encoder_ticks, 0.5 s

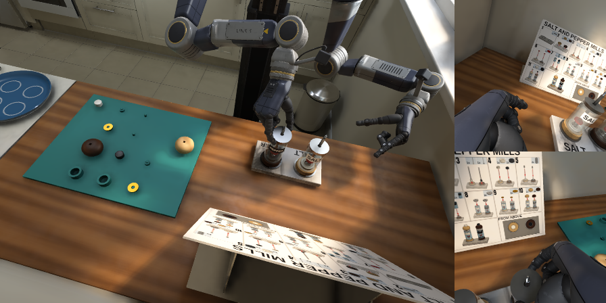R joints -8 54 -65 84 12 -94 118, 504 127 995, 18 46 -87, 81 -57 -14, 29, tips 16 17 124, 16 78 126, 7 45 63, -10 43 56, -22 42 51. L joints 79 15 -18 84 71 -93 -12, 403 390 951, 30 -81 -50, -94 -34 0, 72, tips 15 12 123, 15 -106 124, 6 -44 74, -10 -40 66, -22 -39 59. Torso joints 652. Base. Camera 928 48 1463, -57 -8 -82, -24 97 7
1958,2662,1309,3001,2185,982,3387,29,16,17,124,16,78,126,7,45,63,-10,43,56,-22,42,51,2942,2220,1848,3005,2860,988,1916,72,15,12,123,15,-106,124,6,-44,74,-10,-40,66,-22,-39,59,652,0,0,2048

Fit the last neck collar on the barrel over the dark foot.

1955,2658,1290,2995,2157,983,3391,14,18,35,121,17,60,122,7,44,63,-10,43,56,-21,41,52,2942,2221,1848,3005,2860,988,1917,72,15,12,123,15,-106,124,6,-43,75,-10,-40,66,-21,-39,60,652,0,0,2048
